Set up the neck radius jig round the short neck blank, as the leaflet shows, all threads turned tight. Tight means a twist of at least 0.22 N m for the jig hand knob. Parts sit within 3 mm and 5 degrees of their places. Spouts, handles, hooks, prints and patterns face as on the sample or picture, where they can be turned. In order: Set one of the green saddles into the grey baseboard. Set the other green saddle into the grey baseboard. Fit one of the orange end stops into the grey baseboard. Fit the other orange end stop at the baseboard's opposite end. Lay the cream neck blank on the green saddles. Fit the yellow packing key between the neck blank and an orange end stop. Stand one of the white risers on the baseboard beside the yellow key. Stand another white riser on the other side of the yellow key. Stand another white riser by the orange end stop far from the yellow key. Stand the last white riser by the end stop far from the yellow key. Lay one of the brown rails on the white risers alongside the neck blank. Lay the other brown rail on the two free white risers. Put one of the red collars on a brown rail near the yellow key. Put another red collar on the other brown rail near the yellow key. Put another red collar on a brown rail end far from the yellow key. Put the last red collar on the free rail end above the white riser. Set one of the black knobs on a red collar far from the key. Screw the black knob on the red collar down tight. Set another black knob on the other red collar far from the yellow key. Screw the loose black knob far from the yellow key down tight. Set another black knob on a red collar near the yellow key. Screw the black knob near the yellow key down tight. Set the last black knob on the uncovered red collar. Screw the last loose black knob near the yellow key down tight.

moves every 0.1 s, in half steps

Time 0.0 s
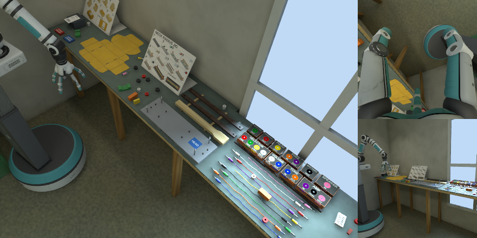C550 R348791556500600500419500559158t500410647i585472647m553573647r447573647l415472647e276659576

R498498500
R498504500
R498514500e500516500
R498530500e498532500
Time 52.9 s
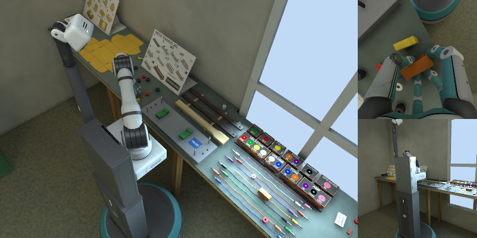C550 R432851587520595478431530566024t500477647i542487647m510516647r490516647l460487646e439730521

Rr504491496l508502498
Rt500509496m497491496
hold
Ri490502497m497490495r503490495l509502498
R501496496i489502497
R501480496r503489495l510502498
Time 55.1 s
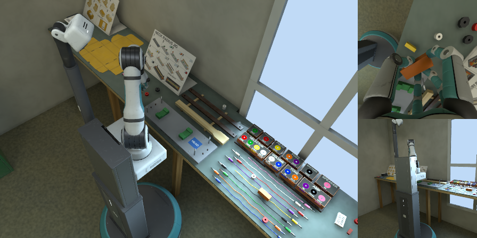C550 R448822577493599509598506518023t500478647i541487646m510516647r490515647l460487646e456694494

R534496475504584520500
R538498475502584522500
R540500472500584522500
R545502467498582525500i486503496m499488495r502488495
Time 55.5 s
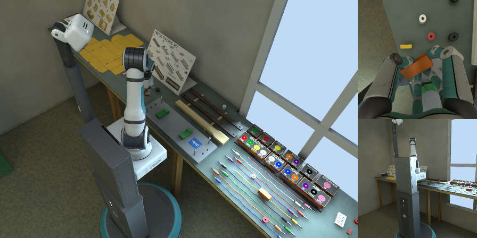C550 R456822572485598517590520462023t500478647i541487646m510516647r490515647l460487646e461690488

R552508464498576525500
R560528461499548516500
R560548461499520506500
R540560474
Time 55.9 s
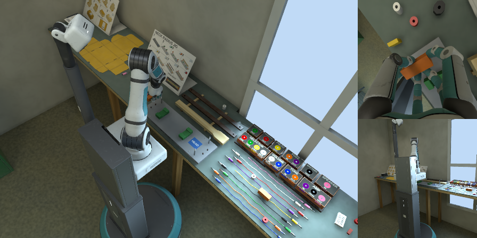C550 R469830564480595523565530430023t500478647i541487646m510515647r490515647l460488646e468690486

R516560489
R505546493
R501528496
R499520496
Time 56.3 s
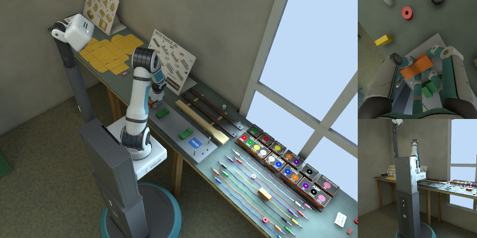C550 R470839563481596522566529431023t500478647i541487646m510515647r490515647l460488646e470694493

R500516498i487503496m499488495r501488495l513502496
R500508498
hold
hold
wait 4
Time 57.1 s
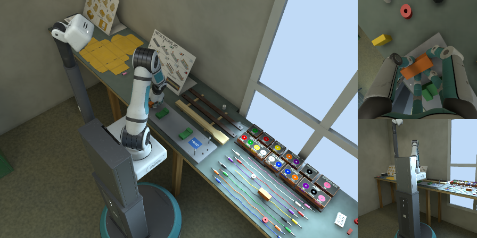C550 R470842563481596522566529431023t500478647i541487646m510515647r490515647l460487646e471696495

R498504498495500495500
R498510500488498488500
R498512500
R500512498497500496500
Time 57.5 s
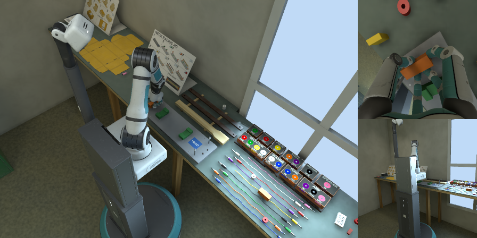C550 R470844563486598517568522430023t500478647i541487646m510515647r490515647l460487646e469697497

R501514496
R499516496
R500510498
hold
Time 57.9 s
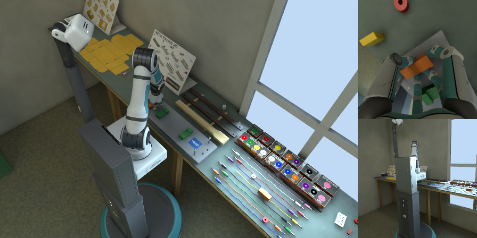C550 R470847563486598516568521430023t500478647i541487646m510515647r490515647l460487646e469699499

hold
Rt500497499i504499500m501502500r499502500l496499500
hold
Rt500497499i505498500l496499500
Rt500497499i505498500m502502500r498501500l495498500
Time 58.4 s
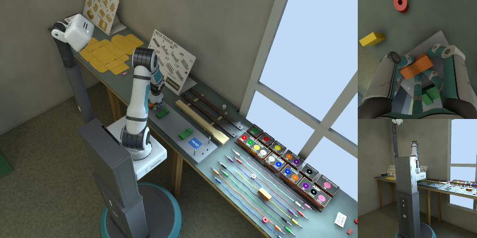C550 R470847563486598516568521430028t500474646i545486646m511517647r490517647l457486646e469699499

Rt500497499i503499500r498501500
Rt500495500m502502500r498502500l496499500
Rt500494501
Rt500497501m502502500r498502500
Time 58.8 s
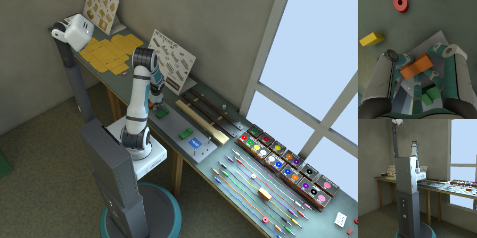C550 R470847563486598516568521430034t500470646i547485646m513519647r488518647l453485646e469699499

Rl499499501
Rm502502500r498502500
Rt500501500i501500501
Rm502502500r498502500
R499496496m502502500
R499480496r498502500
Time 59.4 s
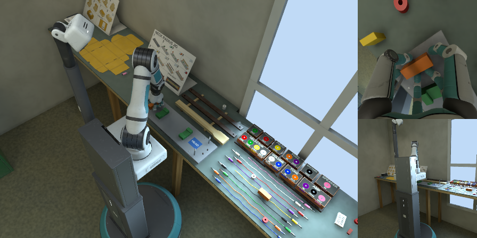C550 R470846563486598516568521430040t500469647i548485647m516522647r485521647l452484647e469699499

R500456498
R502430498
R505412495
R523414482500496500500
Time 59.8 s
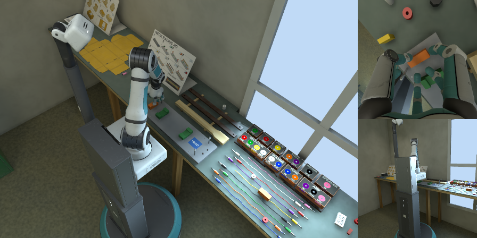C550 R471830563486598517568522430042t500469647i548485647m516523647r484523647l452484647e468692490

R545428465500490498500
R565454454499488496500
R579476445499486496500
R587490440499484496500
